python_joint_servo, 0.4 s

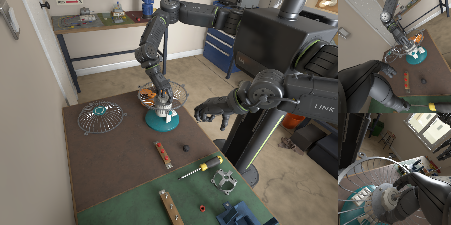R joints 96 49 -114 99 129 -57 -79, 449 -149 144, 0 -1 -100, -35 94 -1, 64, tips 13 1 105, 20 78 105, 5 78 105, -8 34 55, -18 33 49. L joints 119 64 -119 126 99 -43 -2, 431 150 258, 0 0 -100, -50 87 0, 66, tips 13 0 105, 20 -78 106, 5 -78 105, -8 -34 56, -18 -33 50. Torso joints 735. Base. Camera 740 428 651, -36 -64 -68, -89 44 6
right.servo_j([1.668, 0.847, -1.996, 1.727, 2.258, -0.991, -1.384])
right.gripper.move(0.064)
right.move_thumb(0.013, 0.001, 0.105)
right.move_index(0.020, 0.078, 0.105)
right.move_middle(0.005, 0.078, 0.105)
right.move_ring(-0.008, 0.034, 0.055)
right.move_little(-0.018, 0.033, 0.049)
left.servo_j([2.070, 1.109, -2.073, 2.206, 1.732, -0.756, -0.030])
left.gripper.move(0.066)
left.move_thumb(0.013, 0.000, 0.105)
left.move_index(0.020, -0.078, 0.106)
left.move_middle(0.005, -0.078, 0.105)
left.move_ring(-0.008, -0.034, 0.056)
left.move_little(-0.018, -0.033, 0.050)
torso.move(0.735)
base.move(0.000, 0.000, 0.000)

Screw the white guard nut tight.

right.servo_j([1.656, 0.666, -1.989, 1.536, 2.318, -1.345, -1.871])
right.gripper.move(0.041)
right.move_thumb(0.013, 0.013, 0.105)
right.move_index(0.020, 0.064, 0.105)
right.move_middle(0.005, 0.065, 0.105)
left.servo_j([2.074, 1.109, -2.072, 2.209, 1.734, -0.759, -0.028])
left.move_thumb(0.013, -0.001, 0.105)
torso.move(0.734)
base.move(0.000, 0.000, -0.001)
